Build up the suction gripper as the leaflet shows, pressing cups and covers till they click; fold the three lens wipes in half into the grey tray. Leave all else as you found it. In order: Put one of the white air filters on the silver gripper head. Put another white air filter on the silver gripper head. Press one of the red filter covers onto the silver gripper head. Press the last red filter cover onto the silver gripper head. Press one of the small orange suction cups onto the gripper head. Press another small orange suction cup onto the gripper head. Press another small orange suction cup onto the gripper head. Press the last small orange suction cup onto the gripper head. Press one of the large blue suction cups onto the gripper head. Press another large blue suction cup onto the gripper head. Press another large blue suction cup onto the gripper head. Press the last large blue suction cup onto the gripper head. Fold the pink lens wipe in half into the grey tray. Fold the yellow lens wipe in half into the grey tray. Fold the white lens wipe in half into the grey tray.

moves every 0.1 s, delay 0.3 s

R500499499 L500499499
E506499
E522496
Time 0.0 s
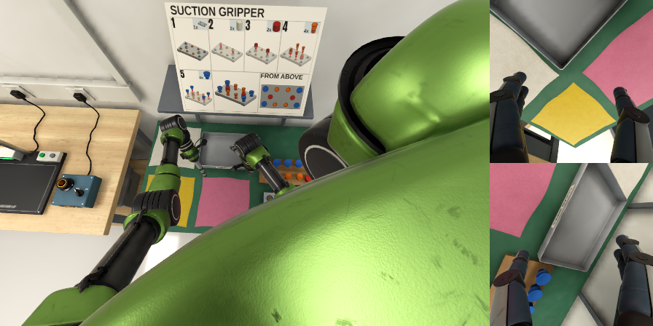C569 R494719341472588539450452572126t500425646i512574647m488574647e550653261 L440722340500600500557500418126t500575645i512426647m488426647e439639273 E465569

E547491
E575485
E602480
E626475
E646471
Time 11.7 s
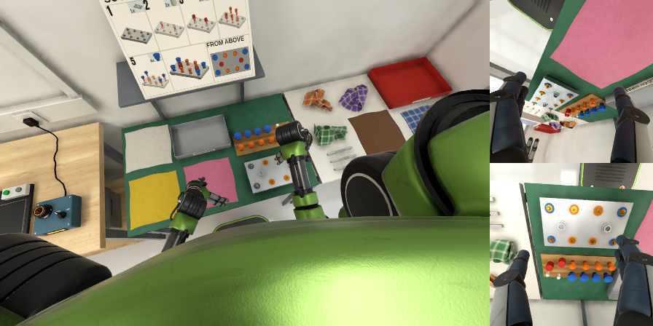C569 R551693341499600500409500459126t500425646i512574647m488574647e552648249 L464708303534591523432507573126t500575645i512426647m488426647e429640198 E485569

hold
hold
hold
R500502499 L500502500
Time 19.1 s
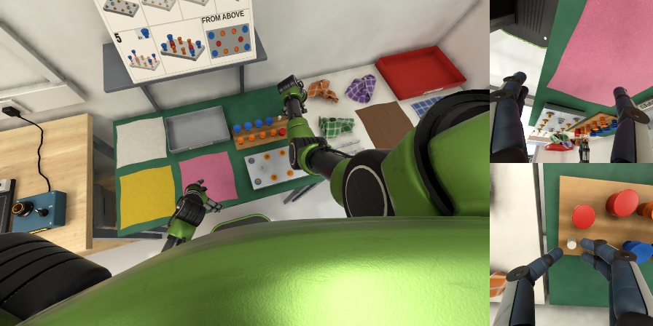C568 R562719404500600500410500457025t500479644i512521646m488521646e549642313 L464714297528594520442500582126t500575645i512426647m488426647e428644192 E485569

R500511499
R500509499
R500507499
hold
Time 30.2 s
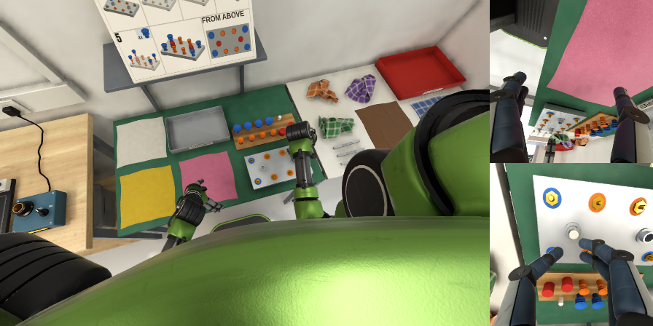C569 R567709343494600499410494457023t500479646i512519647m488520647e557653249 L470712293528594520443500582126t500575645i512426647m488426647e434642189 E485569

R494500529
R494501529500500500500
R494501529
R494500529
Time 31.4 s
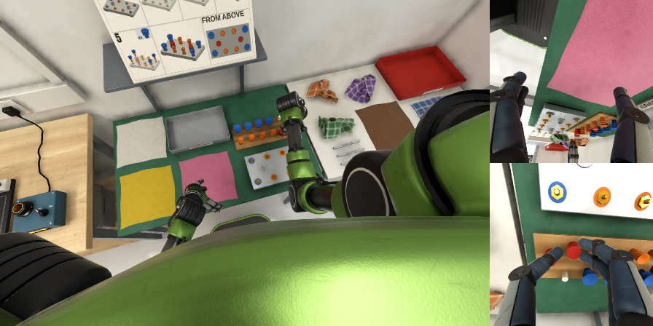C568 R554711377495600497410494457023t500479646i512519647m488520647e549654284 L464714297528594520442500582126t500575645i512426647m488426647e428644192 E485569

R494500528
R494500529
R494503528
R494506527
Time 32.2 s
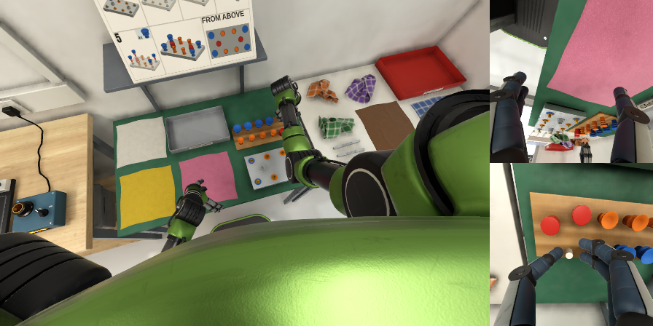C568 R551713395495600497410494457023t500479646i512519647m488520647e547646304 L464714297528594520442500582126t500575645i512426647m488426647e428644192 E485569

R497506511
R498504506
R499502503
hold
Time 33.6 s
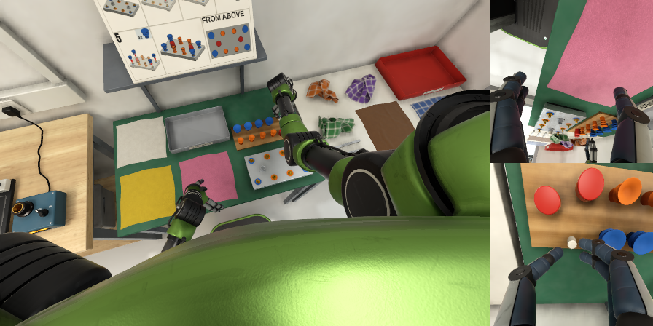C568 R548719405495600497410494457023t500479646i512519647m488520647e545639316 L464714297528594520442500582126t500575645i512426647m488426647e428644192 E485569

R500510499
R500509499
R500507499
hold
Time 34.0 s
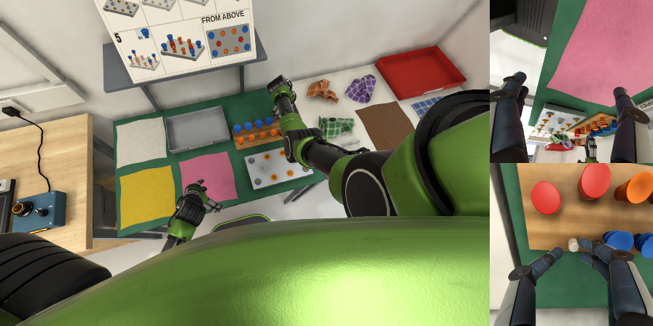C568 R549723405495600497410494457023t500479646i512519647m488520647e545638318 L464714297528594520442500582126t500575645i512426647m488426647e428644192 E485569

hold
R500500499
hold
hold
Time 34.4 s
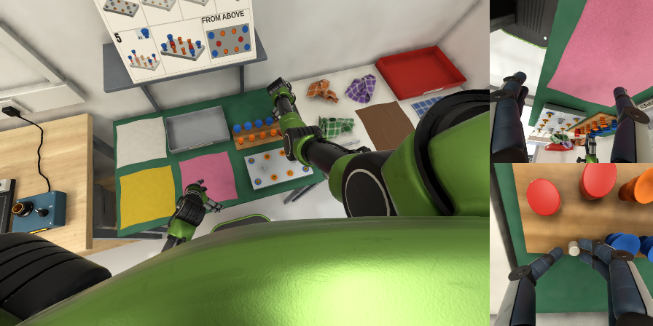C568 R549725405495600497410494457023t500479646i512519647m488520647e545637319 L464714297528594520442500582126t500575645i512426647m488426647e428644192 E485569

hold
Rt500506500i500495500m500495500
hold
Rt500506500i500495500m500495500
Rt500506500i500495500m500495500
Rt500506500i500495500m500495500
Rt500504500i500495500m500495500
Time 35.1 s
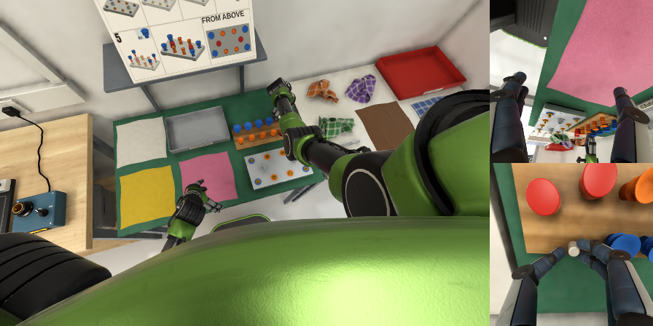C568 R549726405495600497410494457014t500484646i512515647m488516647e545637319 L464714297528594520442500582126t500575645i512426647m488426647e428644192 E485569

R500499499t500503498i500498499m500498499
Rt500507496i500495497m500495497
Rt500511494i500493496m500492496
Rt500511495i500492497
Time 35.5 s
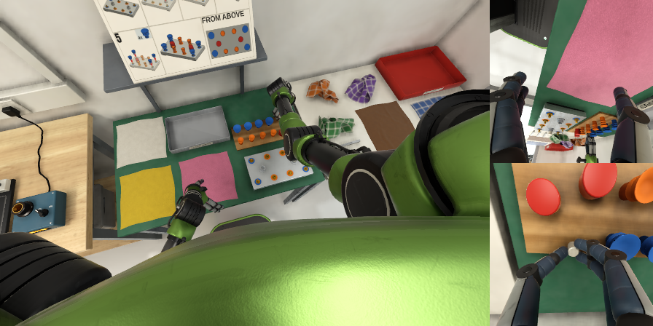C568 R549726405495600497410494457008t500487647i512512647m488513647e545637319 L464714297528594520442500582126t500575645i512426647m488426647e428644192 E485569

hold
Ri500492497
hold
hold
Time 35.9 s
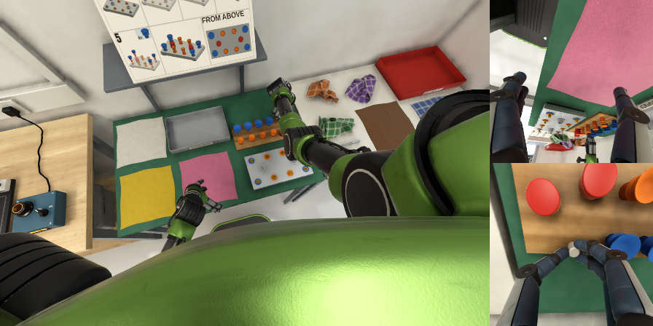C568 R549726405495600497410494457006t500489645i512512646m488512646e545637319 L464714297528594520442500582126t500575645i512426647m488426647e428644192 E485569

R500497499
R500494499
R500489499
R500485499
R500479498
R500475496
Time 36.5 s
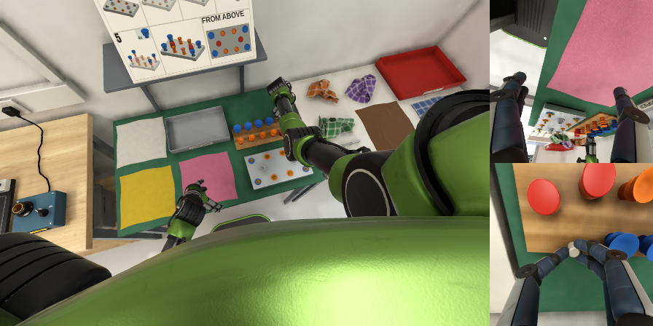C568 R549725405495600498410494457006t500489645i512512646m488512646e545637319 L464714297528594520442500582126t500575645i512426647m488426647e428644192 E485569

R498475488
R496478479
R494482471
R492485468
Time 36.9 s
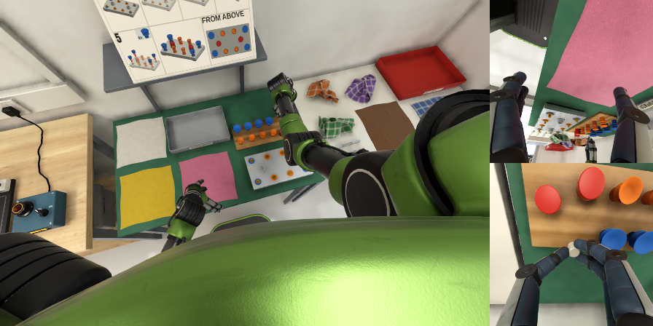C568 R549719405495600498410494457006t500489645i512512646m488512646e545639316 L464714297528594520442500582126t500575645i512426647m488426647e428644192 E485569

R491491467
R489495467
R489498466499500501500t500509497m500492497
R488499466
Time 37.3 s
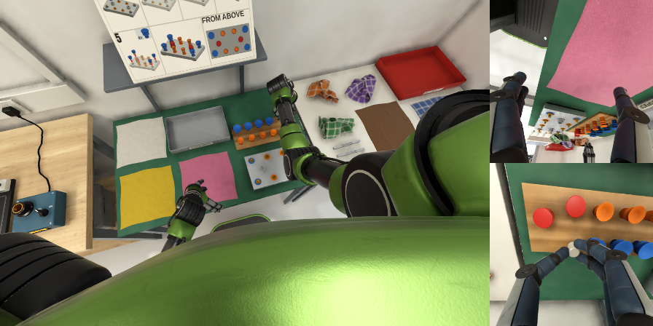C568 R547713398495600498410494457006t500489645i512512646m488512646e545645306 L464714297528594520442500582126t500575645i512426647m488426647e428644192 E485569

R488500466
R488500466
R488499465
R488499465
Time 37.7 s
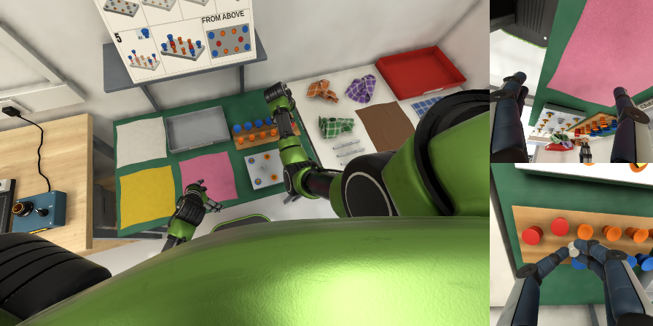C568 R543711385494600497410494457006t500489645i512512646m488512646e545650295 L464714297528594520442500582126t500575645i512426647m488426647e428644192 E485569

R488499466499500501500
R488500466
R488500466
R488500466
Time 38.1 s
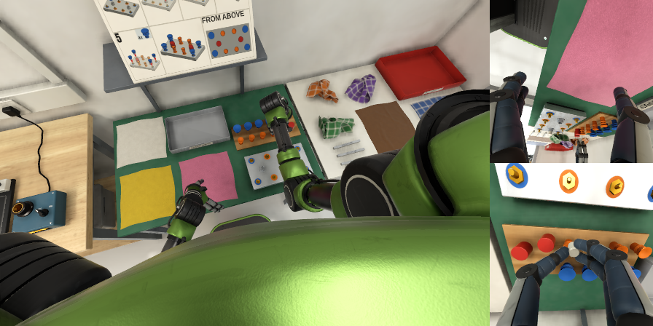C568 R538711374494600497410494457006t500489645i512512646m488512646e546653285 L464714297528594520442500582126t500575645i512426647m488426647e428644192 E485569

R489499466500500501500
R489499466
R489499465
R488500466499500501500
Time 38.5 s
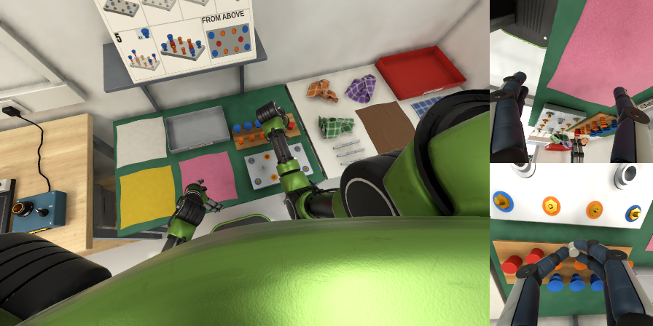C568 R535711364493600497410493457006t500489645i512512646m488512646e547655276 L464714297528594520442500582126t500575645i512426647m488426647e428644192 E485569

R488500466
R488500466
R488499466
R489500466
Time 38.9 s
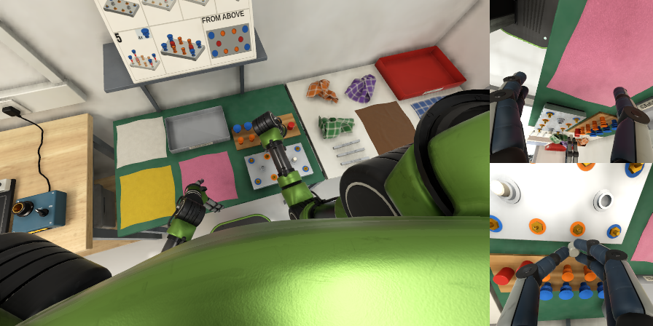C568 R530711352493600497410492457006t500489645i512512646m488512646e550656267 L464714297528594520442500582126t500575645i512426647m488426647e428644193 E485569

R490504469500500501500
R492510472
R494512477
R495512481
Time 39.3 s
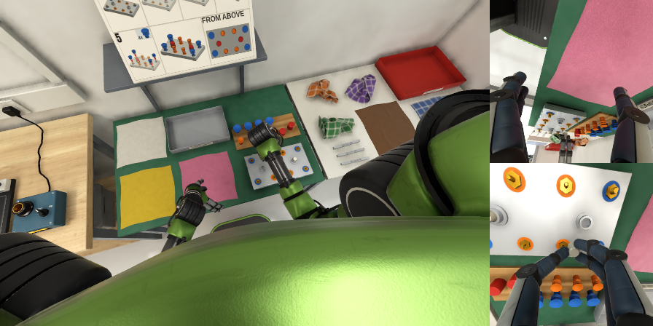C568 R526711341492600497410492457006t500489645i512512646m488512646e553656259 L464714297528594520442500582126t500575645i512426647m488426647e428644193 E485569

R497508487
R498506491
R499503495
hold
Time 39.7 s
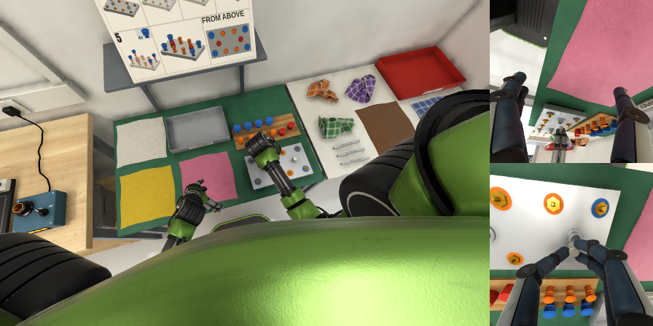C569 R530713329492600497410491457006t500489645i512512646m488512646e562653250 L470712293528594520443500582126t500575645i512426647m488426647e434642189 E485569

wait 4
R500500500
hold
hold
R500501500
R500502500500500499500
R499502500
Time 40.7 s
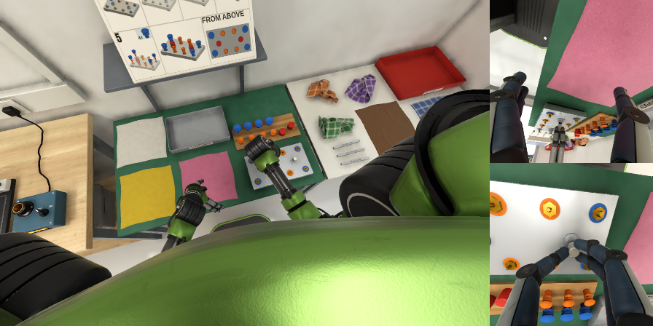C568 R523716332492600496410491457006t500489645i512512646m488512646e558655253 L464714297528594520442500582126t500575645i512426647m488426647e428644193 E485569

hold
R500501500
R501502500
R501504500
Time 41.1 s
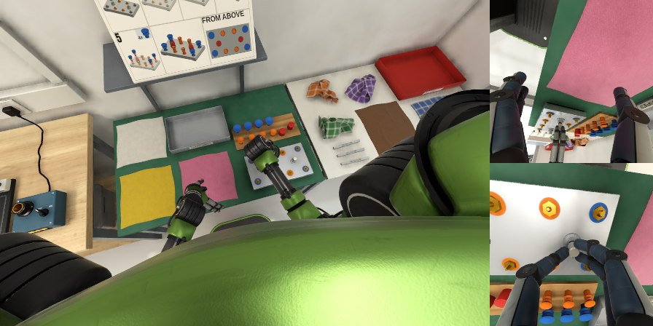C569 R529715328492600496410491457006t500489645i512512646m488512646e563653249 L470712293528594520443500582126t500575645i512426647m488426647e434642189 E485569

R500504499
R500505499
R500505499
hold
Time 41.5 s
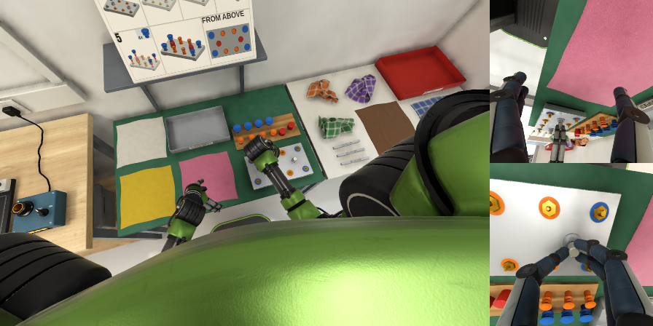C568 R523718332492600496410492457006t500489645i512512646m488512646e557655254 L464714297528594520442500582126t500575645i512426647m488426647e428644193 E485569

R500503500
hold
hold
hold
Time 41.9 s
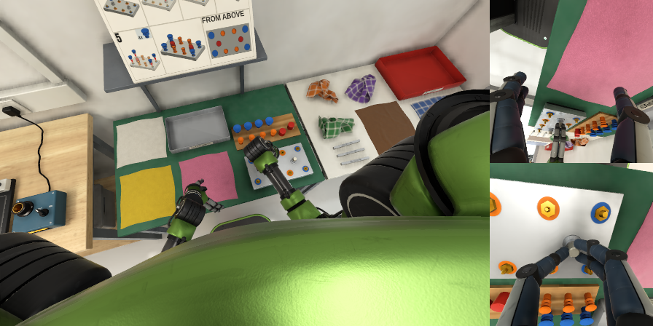C568 R523719332492600496410492457006t500489645i512512646m488512646e557655254 L464714297528594520442500582126t500575645i512426647m488426647e428644193 E485569

R501500499t500506498i500493498m500493498
Rt500502499i500498499m500498499
Rt500499500i500501500m500501500
Rt500498500i500502500m500502500
Rt500497500i500503500m500503500
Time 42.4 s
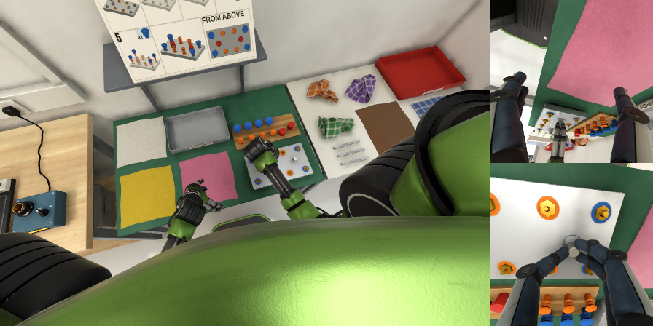C568 R523720332492600496410492457006t500489645i512512646m488512646e557655254 L464714297528594520442500582126t500575645i512426647m488426647e428644193 E485569

Rt500496500i500504500m500504500
Rt500493500i500507500m500507500
Ri500504500m500504500
hold
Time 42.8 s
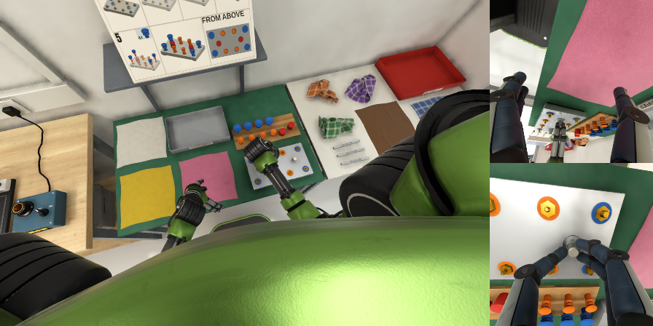C568 R523720332492600496410492457012t500486646i512515647m488515646e557655254 L464714297528594520442500582126t500575645i512426647m488426647e428644193 E485569

hold
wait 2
R500497500t500492500i500509500m500508500
R500493500t500490500i500511500m500510500
R501487501t500491500m500509500
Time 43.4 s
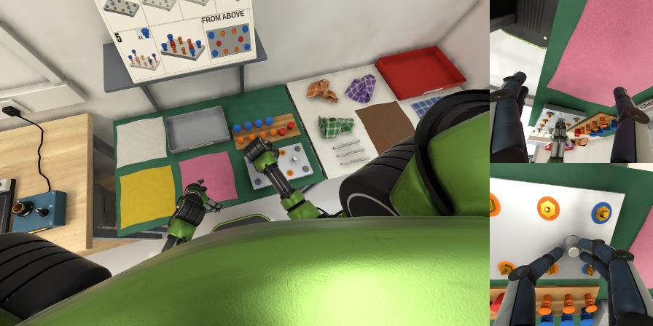C568 R523720332492600496410492457023t500479646i512519647m488520646e557655254 L464714297528594520442500582126t500575645i512426647m488426647e428644193 E485569

R502482503500498500500
R506481511500494500500
R510482519500490500500
R514486525500487499500
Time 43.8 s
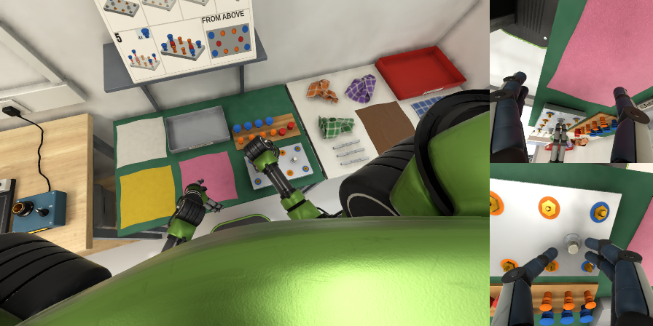C568 R523718332492600496410492457040t500471646i512528647m488528647e557655254 L464714297528594520442500582126t500575645i512426647m488426647e428644193 E485569

R516489528501486499500
R516493530501484499500
R516497531501483500500
R517499531501483500500
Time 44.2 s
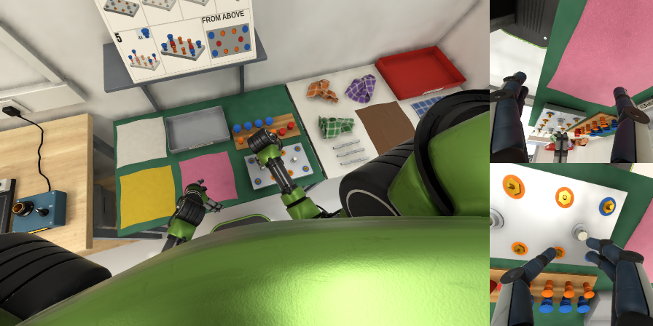C569 R533709334493600495415492447044t500469646i512530647m488530647e561653251 L470712293528594520443500582126t500575645i512426647m488426647e434642189 E485569

R517499531501483500500
R517499531501483499500
R516499531501483499500
R517500531501483499500
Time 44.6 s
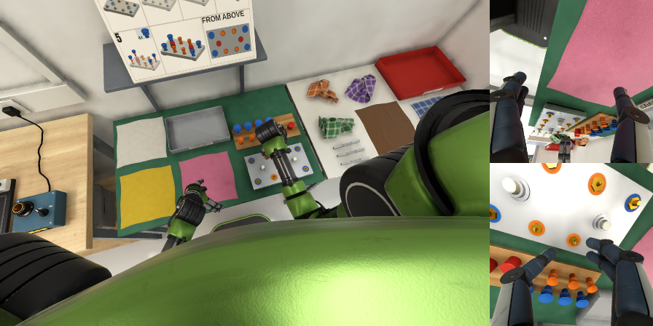C568 R531711348494600494426492434044t500469646i512530647m488530647e553656259 L464714297528594520442500582126t500575645i512426647m488426647e428644193 E485569

R517500531501482500500
R517500530501482500500
R517499531502483500500
R517499530502483500500
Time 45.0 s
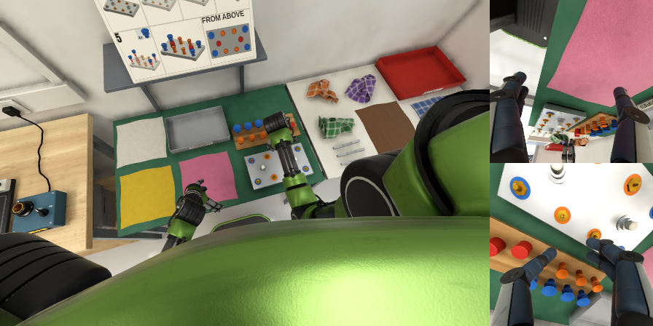C568 R538711359496600494442493419044t500469646i512530647m488530647e551656264 L464714297528594520442500582126t500575645i512426647m488426647e428644193 E485569

R517499531501483500500
R516503530501485500500
R515507529501487499500
R513511524501491499500
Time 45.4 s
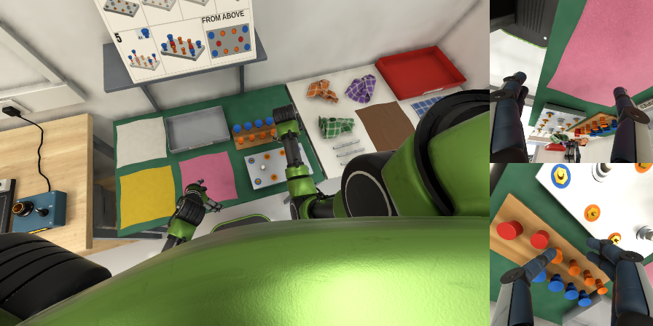C568 R543711370497600494460493409044t500469646i512530647m488530647e550656271 L464714297528594520442500582126t500575645i512426647m488426647e428644193 E485569

R511512519501494500500
R508511513
R505508508
R503505503
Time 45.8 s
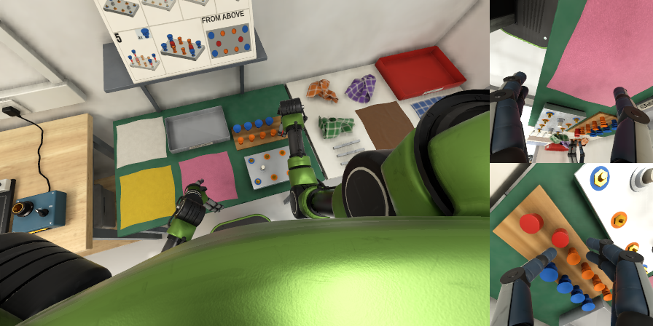C568 R548713379499600494473494404044t500469646i512530647m488530647e550655279 L464714297528594520442500582126t500575645i512426647m488426647e428644192 E485569

hold
hold
hold
R500502500
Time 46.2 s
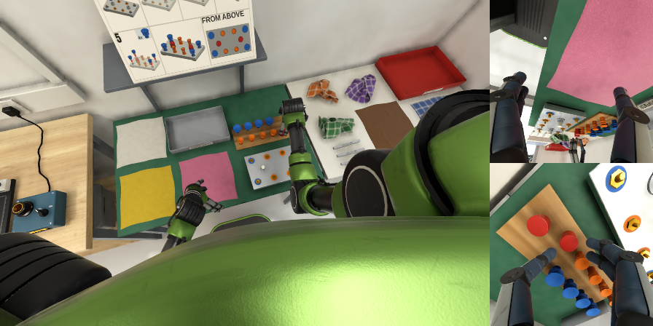C568 R550716382498600494475494403044t500469646i512530647m488530647e550654282 L464714297528594520442500582126t500575645i512426647m488426647e428644192 E485569

R501504502
R501507503
R502509502
R501511501
R501511500
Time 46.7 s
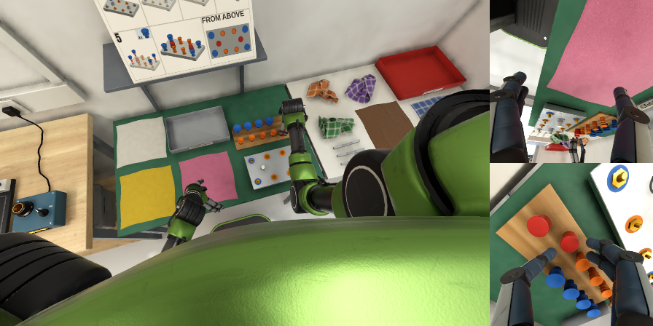C568 R550717383498600494475494403044t500469646i512530647m488530647e550654283 L464714297528594520442500582126t500575645i512426647m488426647e428644192 E485569

R500512499
R500512499
R500511499
R500509499
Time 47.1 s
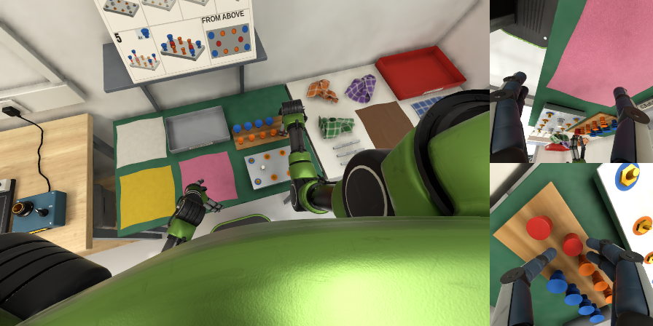C568 R550721383498600494475494403044t500469646i512530647m488530647e550654284 L464714297528594520442500582126t500575645i512426647m488426647e428644192 E485569

hold
R500502499
hold
hold
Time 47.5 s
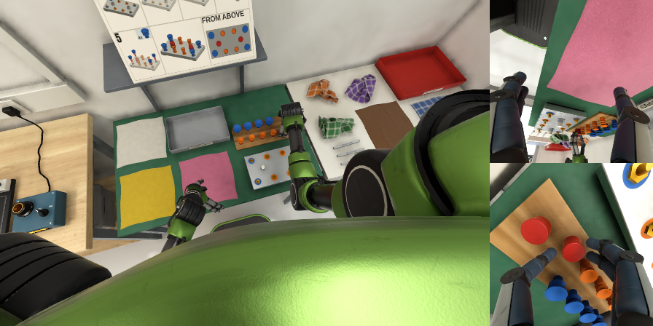C568 R550725383498600494475494403044t500469646i512530647m488530647e550653284 L464714297528594520442500582126t500575645i512426647m488426647e428644192 E485569

hold
Rt500505500i500496500m500496500
Ri500495500m500495500
Rt500505500i500495500m500495500
Rt500505500i500495500m500495500
Rt500505500i500495500m500495500
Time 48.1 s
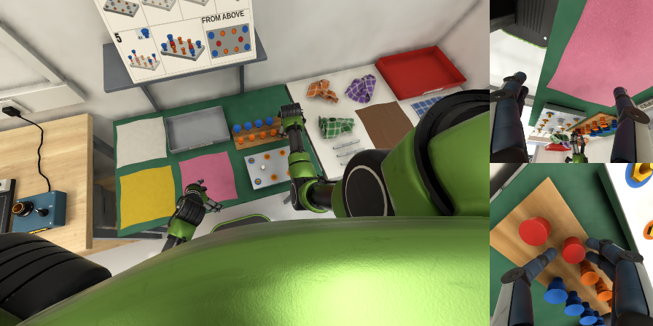C568 R550725383498600494475494403040t500471646i512528647m488528647e550653284 L464714297528594520442500582126t500575645i512426647m488426647e428644192 E485569

Rt500505500i500495500m500495500
Rt500503500i500495500m500495500
Rt500506498i500496499m500496499
Rt500518493i500488496m500487496
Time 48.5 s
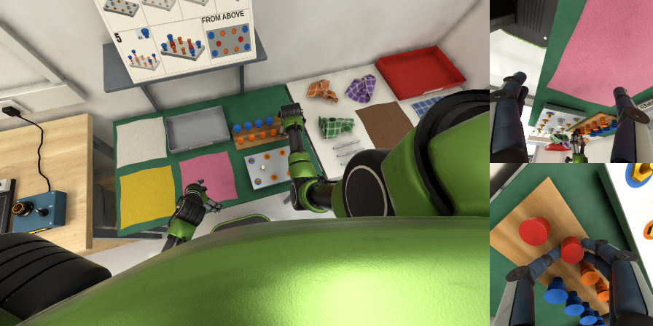C568 R550725383498600494475494403028t500477646i512522647m488522647e550653284 L464714297528594520442500582126t500575645i512426647m488426647e428644192 E485569

Rt500528486i500479491m500479491
Rt500530484i500476490m500476489
Rt500529485i500476490m500475489
Rt500528486
Rt500527487
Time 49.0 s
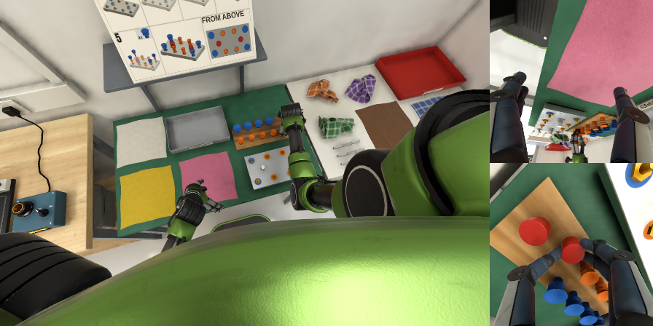C568 R550725383498600494475494403024t500480644i512521646m488521647e550653285 L464714297528594520442500582126t500575645i512426647m488426647e428644192 E485569

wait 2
R500497499
R500494499
R500489499
R500483499
R500477498
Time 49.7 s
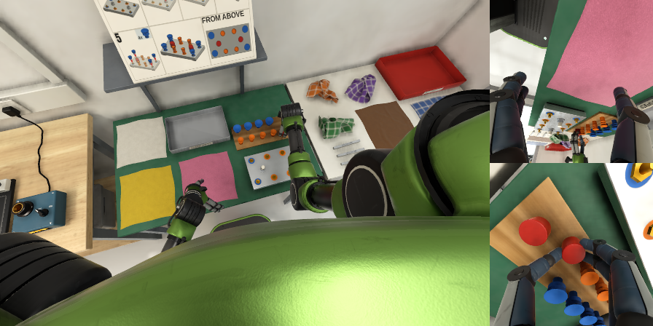C568 R550725383498600494475494403023t500481644i512521646m488521646e550653284 L464714297528594520442500582126t500575645i512426647m488426647e428644192 E485569

R499472496
R497471493
R494471489
R491475483499500500500
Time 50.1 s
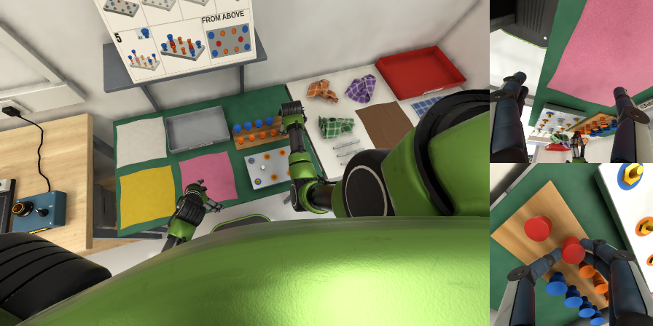C568 R550721383498600495475494403023t500481644i512521646m488521646e550654283 L464714297528594520442500582126t500575645i512426647m488426647e428644192 E485569

R489480478
R487487473
R485493471499500501500
R484497469
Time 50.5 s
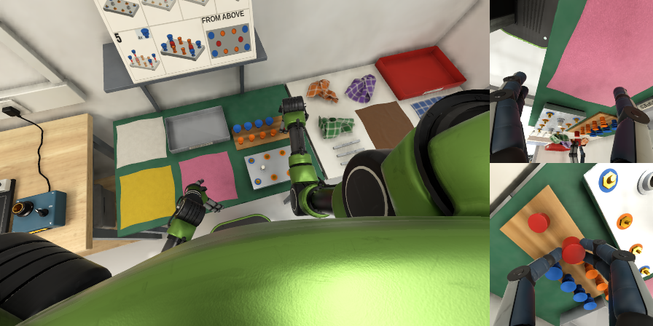C568 R548711380498600495475494403023t500481644i512521646m488521646e550654280 L464714297528594520442500582126t500575645i512426647m488426647e428644192 E485569

R484499469498500501500
R485500469
R485500469
R484500469499500501500
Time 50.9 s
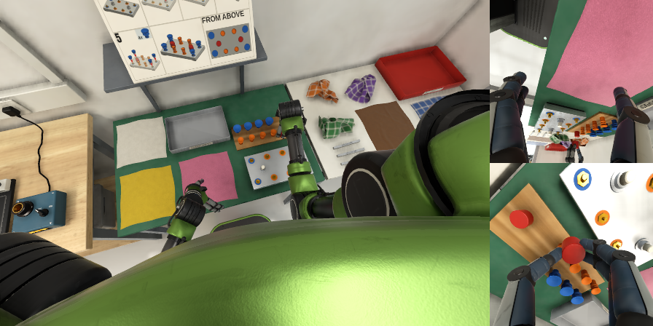C568 R544708371498600494475493403023t500481644i512521646m488521646e550655272 L464714297528594520442500582126t500575645i512426647m488426647e428644192 E485569

R484500469
R485499469499500501500t500527488i500475489m500474489
R485499469
R485500469498500501500
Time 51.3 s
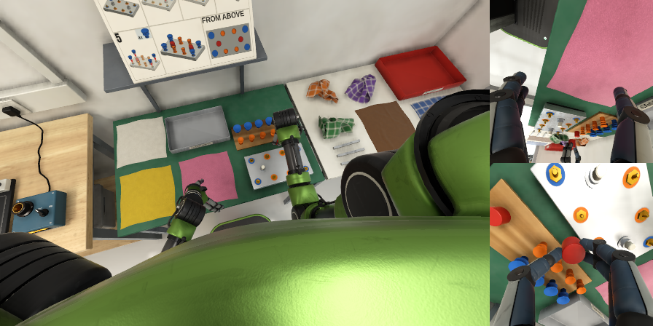C568 R538708361497600492475492404023t500481644i512521646m488521646e551656264 L464714297528594520442500582126t500575645i512426647m488426647e428644193 E485569

R484500470
R484500470
R484500469499500501500
R485501469499500501500
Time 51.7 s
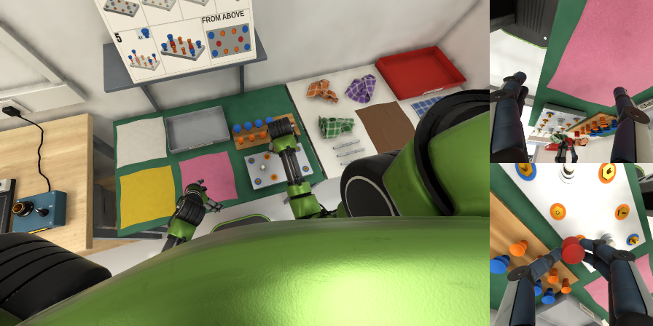C568 R533708351497600491475491404023t500480644i512520646m488521646e553656256 L464714297528594520442500582126t500575645i512426647m488426647e428644193 E485569

R485503470
R486507473499500501500
R488512476
R492516484
